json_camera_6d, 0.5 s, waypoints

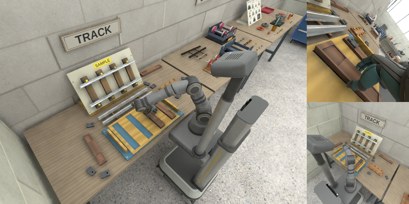R -16 87 1177, -3 68 74, 71 -50 49, 36, tips 13 13 105, 18 62 105, 4 62 106. Base. Camera 969, 4 -67 -74
{"arm": {"position": [-0.016, 0.087, 1.177], "rotation": [-0.700, -0.541, 0.466, 0.714, -0.500, 0.491], "gripper": 0.036, "thumb": [0.013, 0.013, 0.105], "index": [0.018, 0.062, 0.105], "middle": [0.004, 0.062, 0.106]}, "base": [0.000, 0.000, 0.000]}

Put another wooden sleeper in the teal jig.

{"arm": {"position": [-0.016, 0.091, 1.182], "rotation": [-0.704, -0.534, 0.467, 0.709, -0.506, 0.491], "gripper": 0.022, "thumb": [0.016, 0.042, 0.097], "index": [0.017, 0.043, 0.100], "middle": [0.004, 0.051, 0.103]}, "base": [0.000, 0.000, 0.000]}
